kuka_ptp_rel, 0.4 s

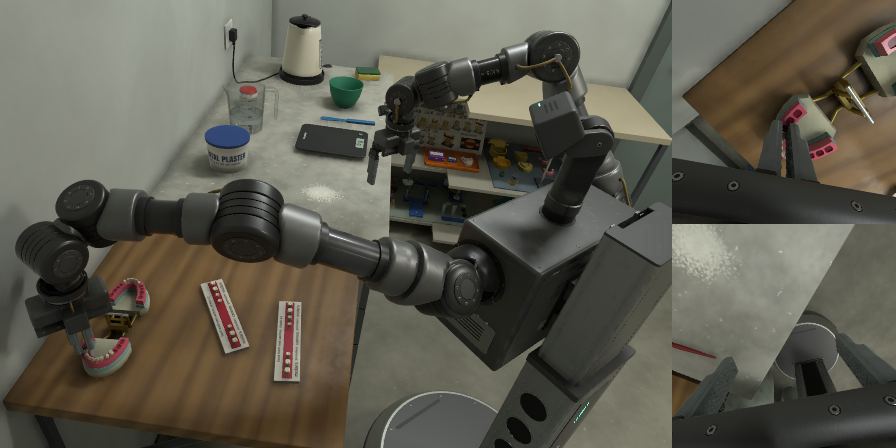R joints 150 -14 -130 90 -28 57 -155, 452 60 121, 0 0 -100, 0 -100 0, 110. L joints -40 128 -23 42 -58 68 71, 352 819 52, 0 0 -100, 0 -100 0, 7. Torso joints 569. Base. Camera -296 838 774, 61 -51 -61, -58 -81 10

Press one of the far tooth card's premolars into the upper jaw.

R: PTP_REL {A1 0.05, A2 0.10, A3 0.03, A4 0.14, A5 0.00, A6 -0.06, A7 0.02}
L: PTP_REL {A1 0.69, A2 -0.06, A3 0.39, A4 0.66, A5 -0.56, A6 -1.10, A7 -0.04}
L: GRIP(21.6)
